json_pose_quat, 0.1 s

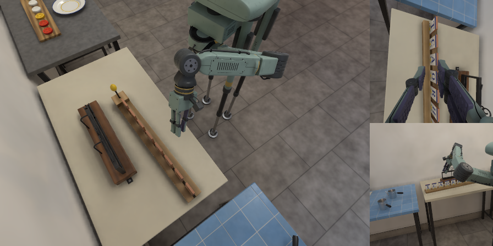R 630 224 222, 44 26 -86, 89 -18 41, 23. Base. Camera 839 435 864, -33 -30 -90, -67 74 0
{"arm": {"position": [0.630, 0.224, 0.222], "rotation": [0.052, 0.720, 0.640, 0.262], "gripper": 0.023}, "base": [0.000, 0.000, 0.000]}

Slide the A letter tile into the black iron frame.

{"arm": {"position": [0.644, 0.225, 0.211], "rotation": [0.027, 0.725, 0.639, 0.254]}}
